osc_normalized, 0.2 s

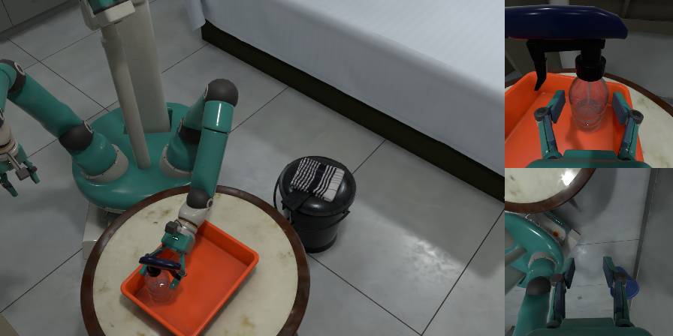R 411 -221 720, 0 0 -100, 66 -75 0, 48. L 624 113 569, 82 -48 -31, -50 -87 0, 78. Camera 1219 311 1682, -65 4 -76, 7 100 0

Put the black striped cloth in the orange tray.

[0.000, 0.000, 0.000, 0.000, 0.000, 0.000, -0.01, -0.030, 0.019, 0.008, 0.000, 0.000, 0.000, -0.62]
